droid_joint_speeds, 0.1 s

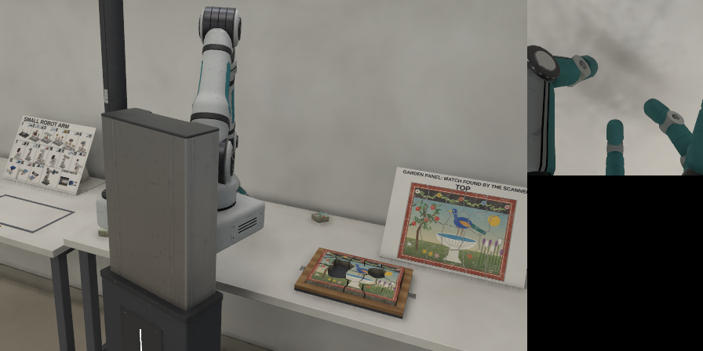R joints -34 25 132 -2 23 -50, 376 210 77, 0 -1 -100, 8 100 -1, 60, tips 0 -38 147, 113 -37 129, 22 30 147, -23 31 146, -113 -37 129. Torso joints 715. Base. Camera -769 -754 746, 77 54 -33, 59 -80 5

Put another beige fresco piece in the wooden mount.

[-0.48, 0.25, -0.47, -0.03, 0.27, 0.65, 0.62, 0.000, 0.000, 0.000, 0.000, 0.000, 0.000, 0.000, 0.000, 0.000, 0.000, 0.000, 0.000, 0.000, 0.000, 0.000, 0.000, 0.000, 0.000, 0.00]
